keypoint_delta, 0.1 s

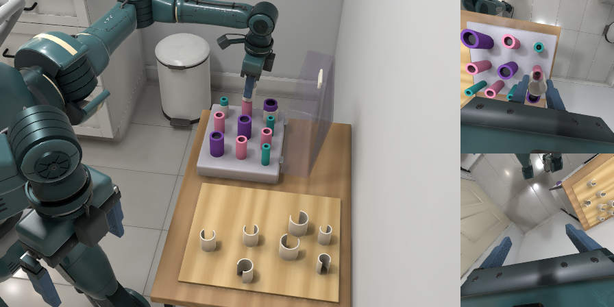R -186 598 391, 0 100 0, 52 0 85, 110. L 48 900 1105, -13 99 2, 24 1 97, 33. Base. Camera 1040, 0 72 70, 100 0 0

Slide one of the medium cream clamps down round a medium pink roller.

R500500500 L499510501498500490502500510 B500500500
